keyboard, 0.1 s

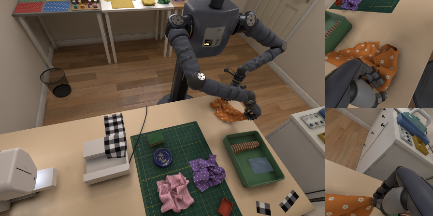R 618 825 574, 0 100 1, 100 0 2, 0, tips 15 36 125, 17 49 125, 4 48 125, -12 47 122, -28 49 109. L 531 881 775, -7 97 25, 27 -23 94, 14, tips 15 -33 124, 21 -63 126, 4 -62 125, -13 -61 122, -29 -66 111. Base. Camera 1677, 6 81 58, 100 -8 0

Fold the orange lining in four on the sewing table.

R> a3 r5 s1 q1 L> r2 z19 ring 1 -1 0
